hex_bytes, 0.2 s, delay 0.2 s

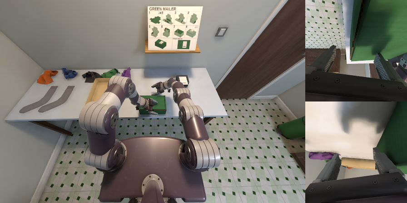R 4 787 632, -71 69 16, 2 24 -97, 80. L 27 759 423, 64 75 13, 0 -16 99, 94. Base. Head 0 57. Camera 1649, 0 84 54, 100 0 0

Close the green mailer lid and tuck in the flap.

8008008008008008002698037F7804800800800000800800800800800
